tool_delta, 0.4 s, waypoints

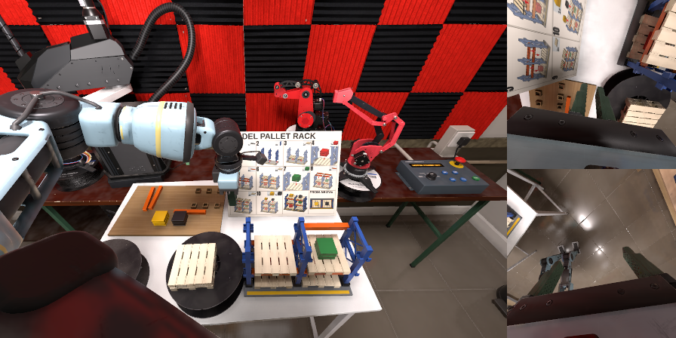R 472 287 -59, 1 100 0, 89 -1 -45, 110. L -61 450 399, 1 100 -2, -1 -2 -100, 17. Base. Head 27 40. Camera 600, 0 64 77, 100 0 0

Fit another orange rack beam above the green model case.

R500500500500500500500 L371448574502500501500 B500500500
